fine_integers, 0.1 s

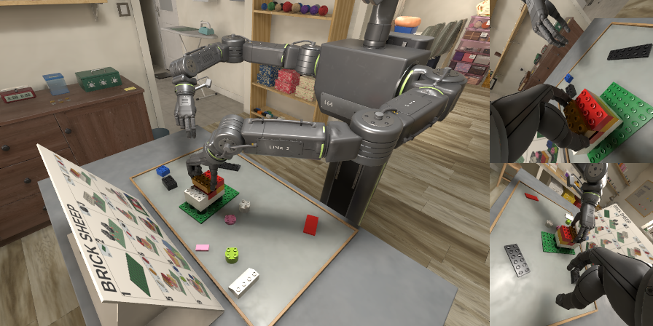R 539 -296 139, 0 -1 -100, 54 84 0, 44, tips 13 11 105, 20 68 105, 5 68 105, -8 34 56, -18 33 50. L 621 -98 94, 17 3 -99, -17 99 0, 59, tips 13 -4 105, 19 -75 105, 5 -75 105, -9 -35 48, -18 -34 44. Base. Camera 864 376 535, -52 -62 -59, -77 63 1
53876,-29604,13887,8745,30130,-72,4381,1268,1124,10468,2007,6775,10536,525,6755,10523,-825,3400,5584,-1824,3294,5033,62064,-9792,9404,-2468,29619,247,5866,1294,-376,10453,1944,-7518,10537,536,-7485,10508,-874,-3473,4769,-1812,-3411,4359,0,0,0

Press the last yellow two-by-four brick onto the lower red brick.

53875,-29612,13884,8743,30128,-77,4405,1284,1064,10430,2006,6707,10536,526,6663,10476,-827,3407,5612,-1794,3224,4980,62018,-9814,9110,-2438,29623,237,4373,1381,-2148,10351,1880,-6666,10545,528,-6437,10397,-890,-3488,4739,-1778,-3413,4358,7,4,5
